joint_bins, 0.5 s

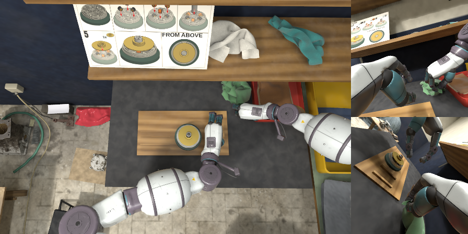R joints 127 13 -130 77 -14 17 85, 837 144 98, 36 16 -92, -10 99 13, 0, tips 21 51 151, 29 69 154, 6 68 153. L joints 92 67 -87 128 -4 -64 113, 727 244 183, 60 -19 -78, -79 -33 -52, 37, tips 21 -30 153, 30 -86 155, 6 -87 155. Torso joints 452. Base. Camera 458 383 1209, 25 5 -97, 19 -98 0

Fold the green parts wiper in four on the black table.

143 146 132 153 136 132 136 0 128 129 128 128 127 127 128 127 128 115 128 130 137 108 115 155 81 128 128 128 128 127 128 128 128 128 128 128 128 128
